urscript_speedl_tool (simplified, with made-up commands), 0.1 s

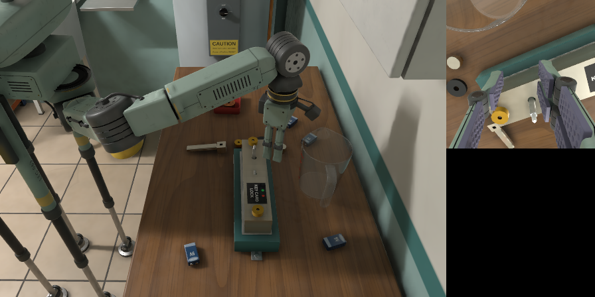R 120 566 611, 0 100 0, -42 0 -91, 40. Base. Camera 702, -1 68 73, 100 2 0

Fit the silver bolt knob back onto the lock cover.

speedl(in_tool([0.025, -0.128, 0.057, 0.00, 0.00, -1.91]), a=5)
rq_move(169)
set_base([0.000, 0.000, 0.00])
